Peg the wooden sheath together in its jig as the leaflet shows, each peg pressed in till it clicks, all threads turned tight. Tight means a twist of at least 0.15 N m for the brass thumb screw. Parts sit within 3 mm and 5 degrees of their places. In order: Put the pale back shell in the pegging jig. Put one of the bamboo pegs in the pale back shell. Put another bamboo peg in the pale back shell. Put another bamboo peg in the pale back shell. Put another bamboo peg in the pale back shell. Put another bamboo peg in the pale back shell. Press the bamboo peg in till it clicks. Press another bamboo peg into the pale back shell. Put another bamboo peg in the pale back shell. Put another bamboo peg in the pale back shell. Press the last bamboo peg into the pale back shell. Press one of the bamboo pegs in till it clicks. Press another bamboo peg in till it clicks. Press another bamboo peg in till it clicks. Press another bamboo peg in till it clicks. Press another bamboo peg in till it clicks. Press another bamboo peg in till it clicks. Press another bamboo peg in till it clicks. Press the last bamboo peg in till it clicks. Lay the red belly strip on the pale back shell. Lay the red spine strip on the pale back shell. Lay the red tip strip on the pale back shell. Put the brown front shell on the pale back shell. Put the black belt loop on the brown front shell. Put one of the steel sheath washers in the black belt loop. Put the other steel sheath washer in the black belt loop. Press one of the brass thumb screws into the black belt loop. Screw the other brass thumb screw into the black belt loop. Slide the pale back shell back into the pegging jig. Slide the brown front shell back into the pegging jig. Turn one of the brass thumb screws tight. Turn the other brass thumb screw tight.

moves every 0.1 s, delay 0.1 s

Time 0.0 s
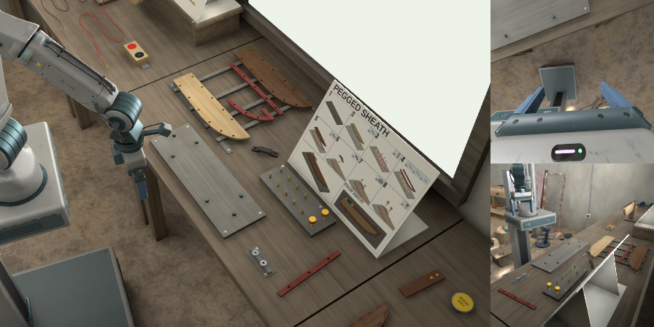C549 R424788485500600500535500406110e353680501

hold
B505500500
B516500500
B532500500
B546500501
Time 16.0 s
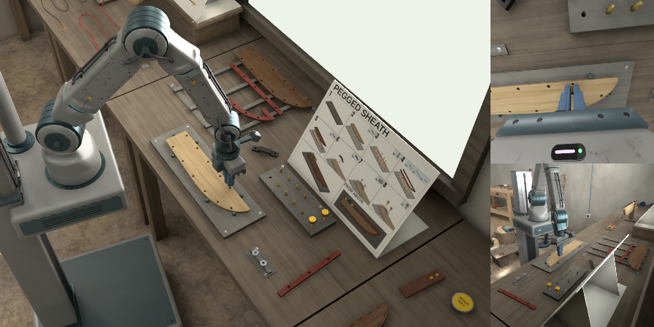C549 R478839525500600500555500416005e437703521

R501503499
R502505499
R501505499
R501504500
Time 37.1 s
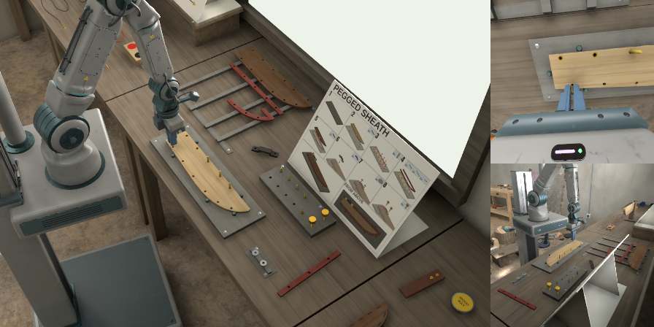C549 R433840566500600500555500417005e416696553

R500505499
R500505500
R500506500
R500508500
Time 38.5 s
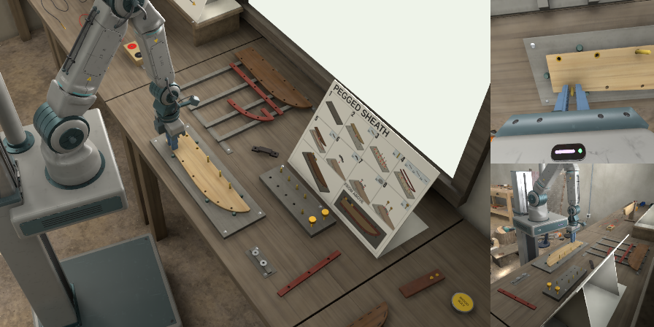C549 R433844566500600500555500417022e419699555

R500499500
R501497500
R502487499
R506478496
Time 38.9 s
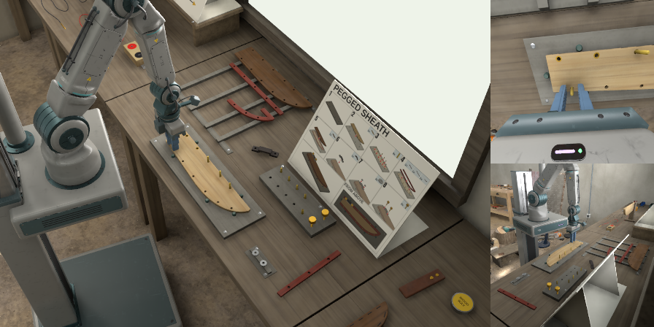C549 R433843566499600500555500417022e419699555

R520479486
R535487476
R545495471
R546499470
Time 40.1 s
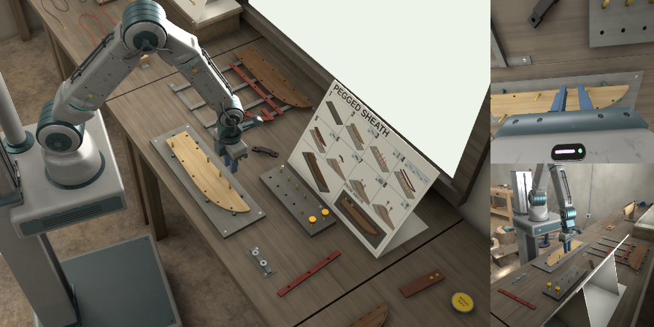C549 R482836535499600500555501417022e435702525

R546500470
R546500469
R546500470
R546500470
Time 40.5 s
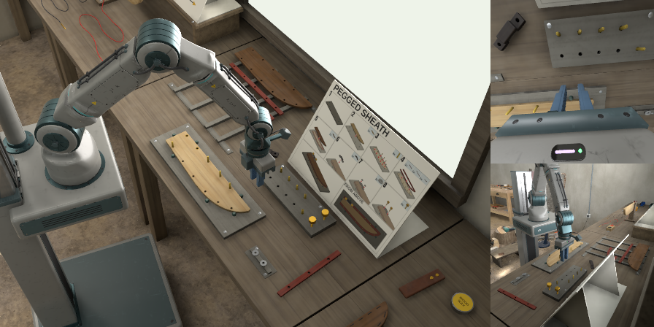C549 R501836522499600499555500417022e443709518

R545500470
R545500470
R545499471
R542501473
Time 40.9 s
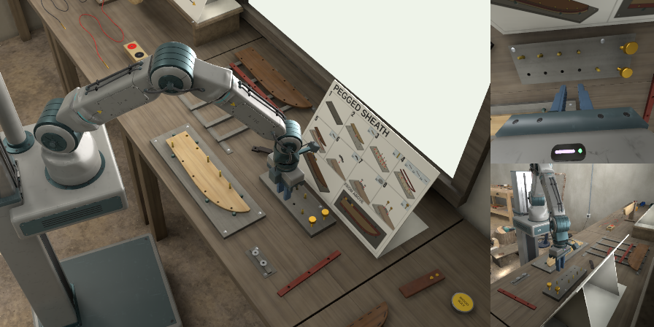C549 R520836510499600499555500417022e451720511

R531506480
R518511489
R507509496
hold
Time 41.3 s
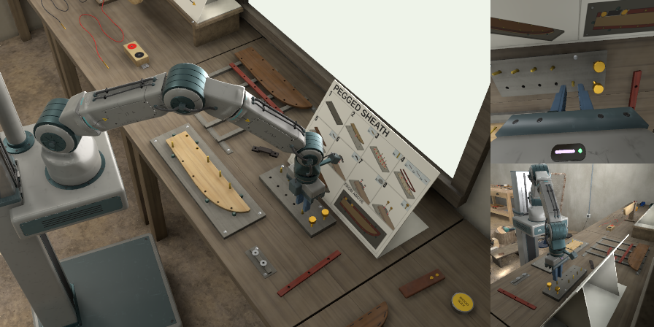C549 R531839503499600499555500417022e457731507

R500500499500500500500
hold
hold
R499507501
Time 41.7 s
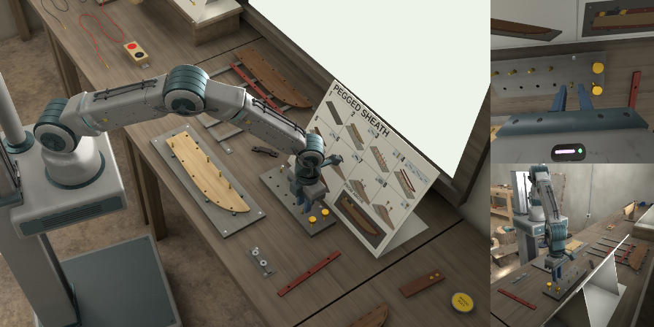C549 R531839502499600499555500417022e458733507

R499514501
R500517500
R500514500
R499509500
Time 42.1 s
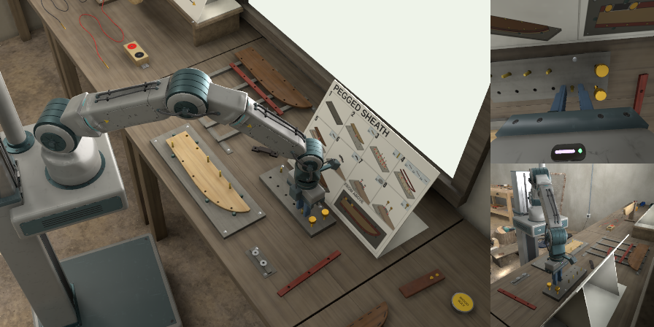C549 R531844503499600499555500417022e459735507

hold
hold
R501499500500500500478
hold
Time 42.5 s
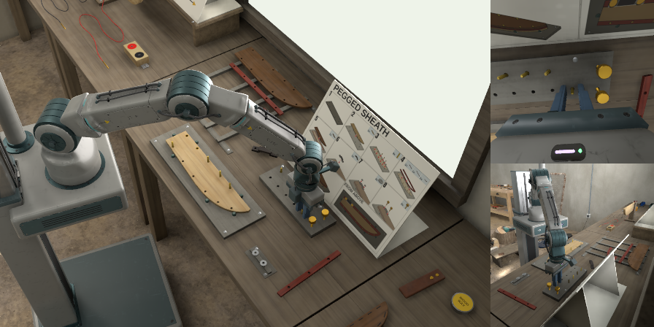C549 R531846503499600499555500417022e459736507

hold
hold
R499498500
R499487500
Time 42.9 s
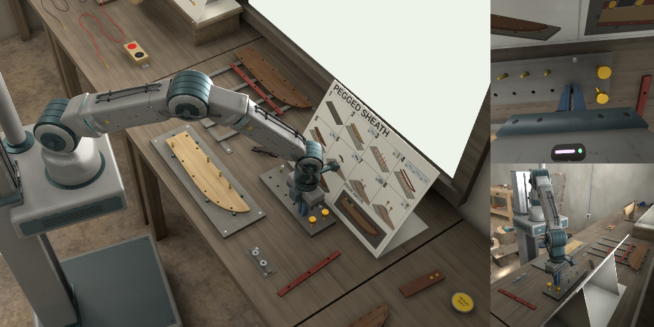C549 R531846503499600499555500417005e459736507

R497475501
R485471509
R470477517
R459486523
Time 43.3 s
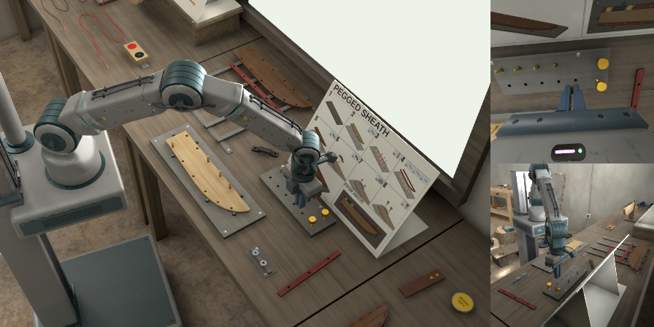C549 R527837505500600499555500417005e456729507

R453495525
R452500527
R452500527
R451500527
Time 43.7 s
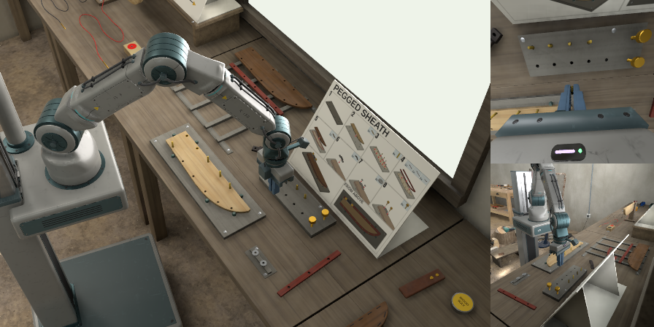C549 R508834515500600499555499417005e447715512

R451500526
R452500527
R452500527
R452500526
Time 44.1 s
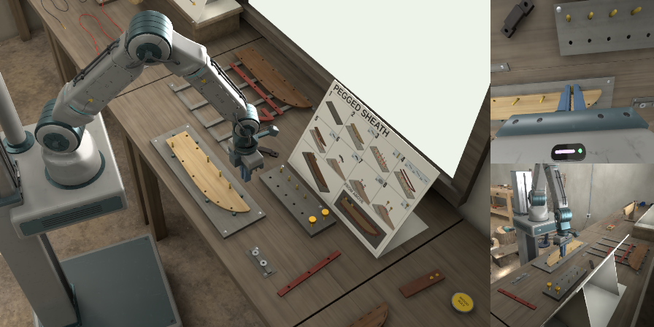C549 R488834526500600499555499417005e438705519

R452500526
R452500526
R451500527
R451500527
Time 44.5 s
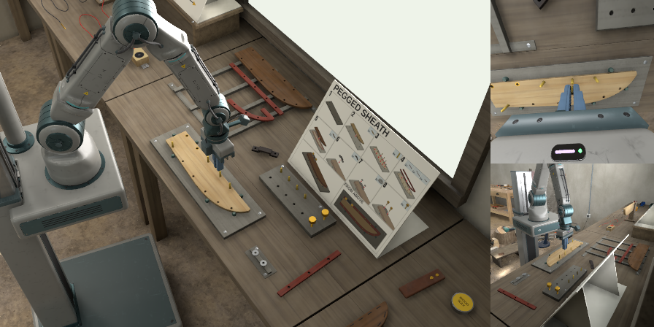C549 R468834537500600499555499417005e430698526

R452500527
R453502526
R457504524
R470511516
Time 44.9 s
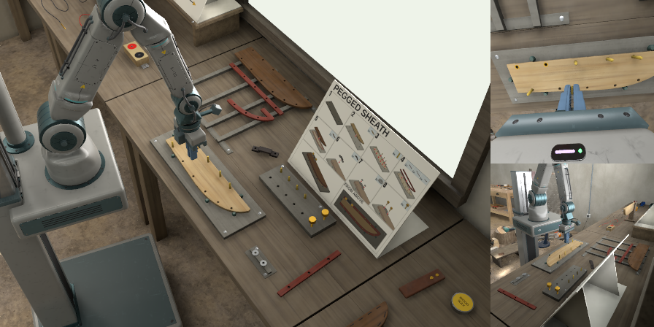C549 R448835548500600499555499417005e422693535

R485516508
R496513502
hold
hold
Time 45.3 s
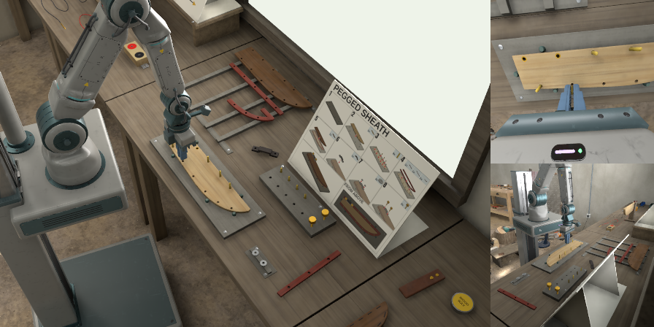C549 R442840551499600499555500417005e422695541

hold
R500502500
R500505500
R500506500
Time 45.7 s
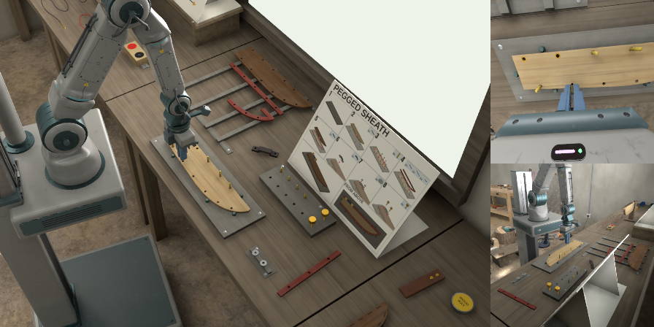C549 R442840551499600499555500417005e423696541

R501505500
R500505500
R500506500
R500508500
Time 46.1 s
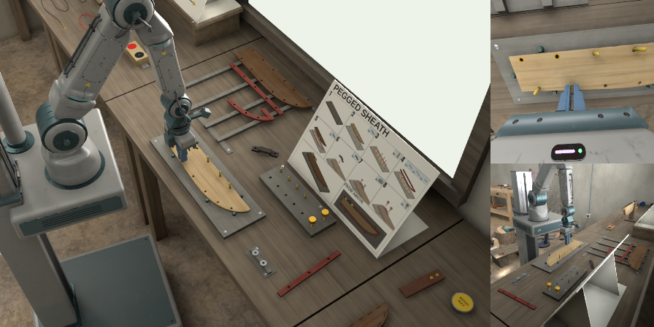C549 R442842551500600499555500417005e425697542

R500510500
hold
hold
R500504500
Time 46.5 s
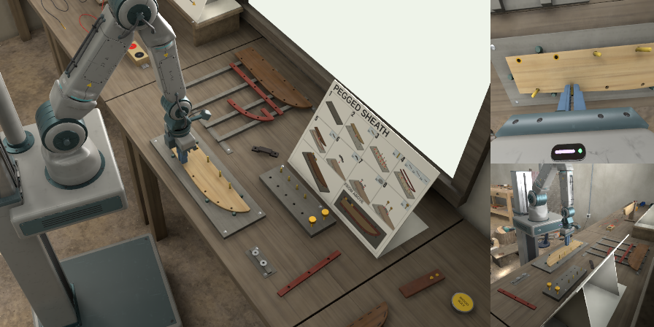C549 R442844551499600499555500417005e426699543

hold
hold
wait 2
R500501500
R500499500500500500517
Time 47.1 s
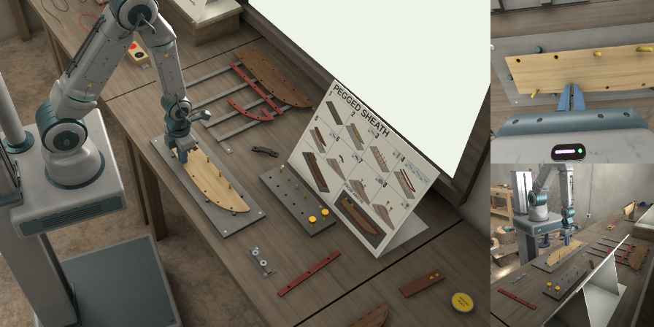C549 R442844551499600499555500417005e427699544

hold
hold
hold
R500499500
R500497500
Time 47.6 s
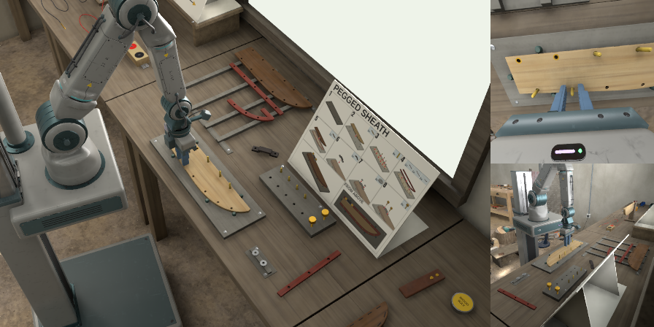C549 R442844551499600499555500417022e426699543

R500495500
hold
hold
R500500500
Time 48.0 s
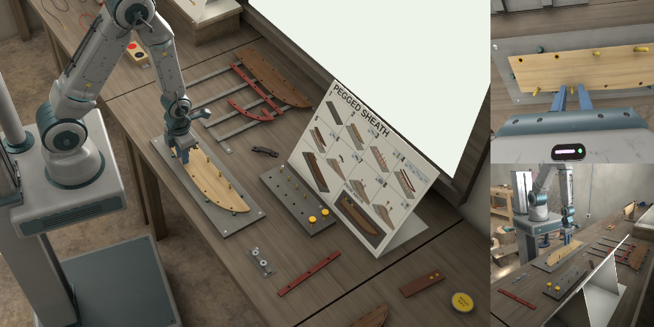C549 R442843551500600499555500417022e425698543

R500500500500500500478
hold
hold
hold
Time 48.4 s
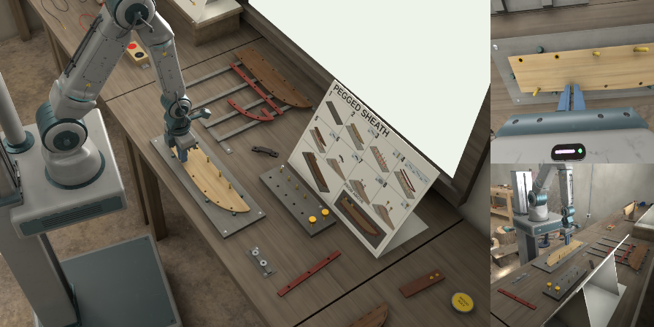C549 R442843551500600499555500417005e425698543

R500501500
R500502500
R500505500
R500507500
R500508500
hold
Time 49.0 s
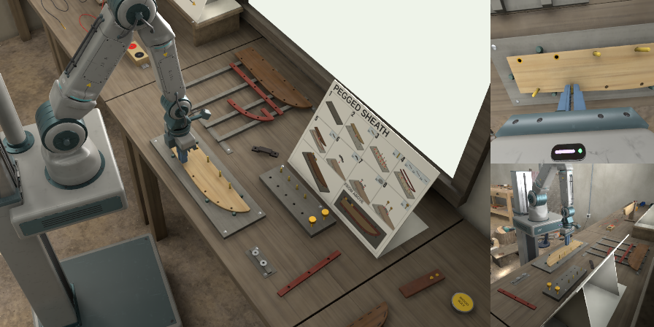C549 R442844551500600499555500417005e426698543

hold
hold
R500502500
R500500500500500500517
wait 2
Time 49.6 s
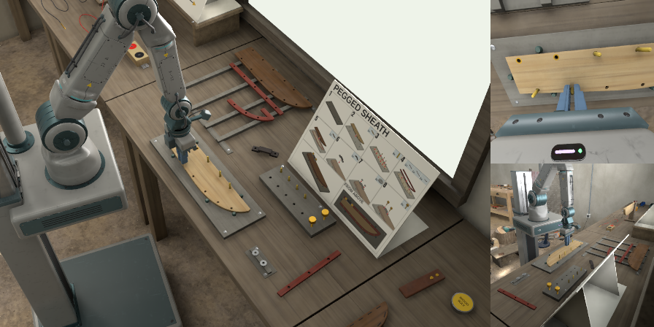C549 R442844551499600499555500417021e426699543

hold
R501498500
R503487500
R509476499
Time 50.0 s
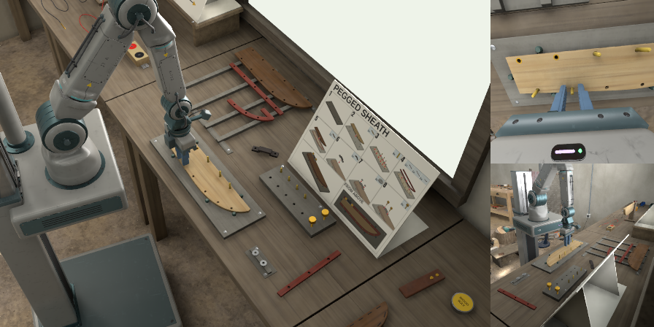C549 R442843551499600499555500417022e426699543

R526478496
R545488493
R556497493
R557499492
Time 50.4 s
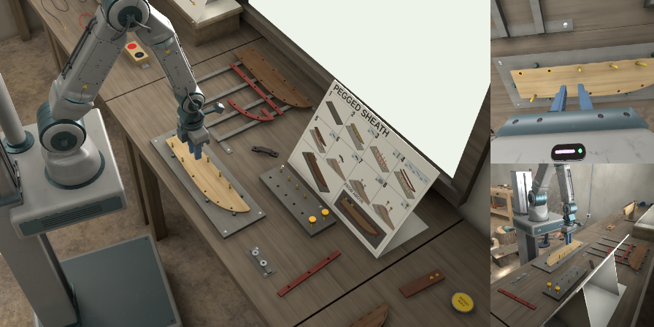C549 R456836549500600499555500417022e424695537

R556500492
R557500492
R558500493
R557500493
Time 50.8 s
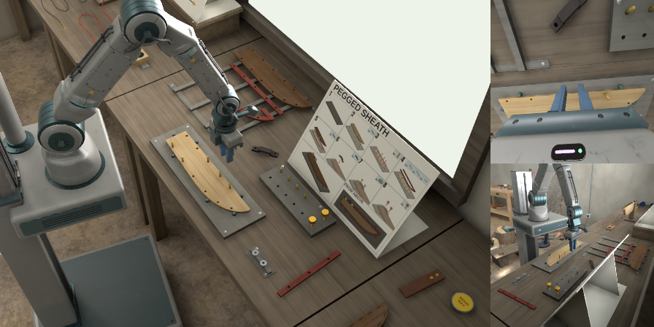C549 R479836546499600499555500417022e434702532

R557500492
R557501492
R557500492
R553501493
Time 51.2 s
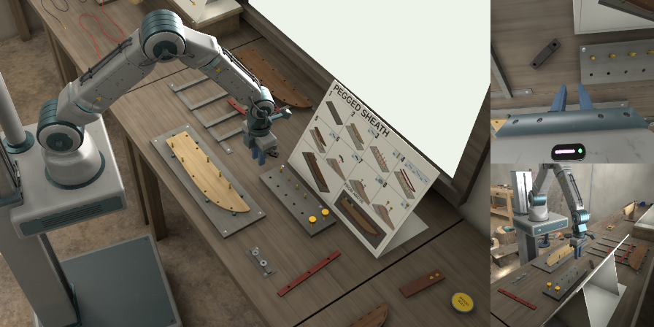C549 R503836543499600499555500417022e444711529

R539506494
R523511497
R510509499
hold
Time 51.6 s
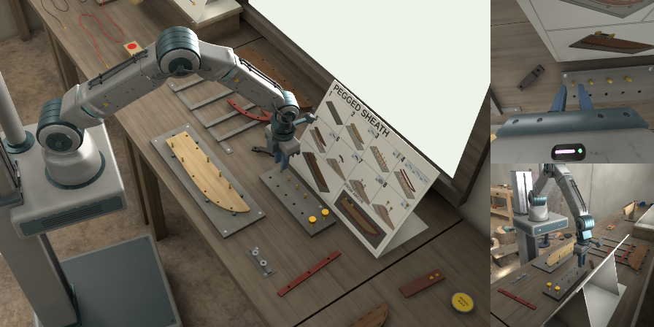C549 R517839542499600499555500417022e452722528

hold
hold
hold
R500507499
R499513499
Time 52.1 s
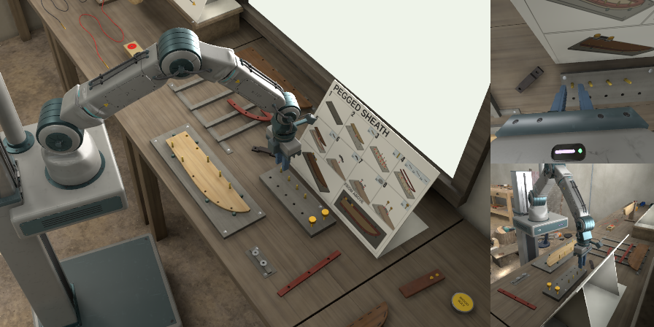C549 R517839542500600499555500417022e453723528

R499516499
R499514500
R500508500
R500503500
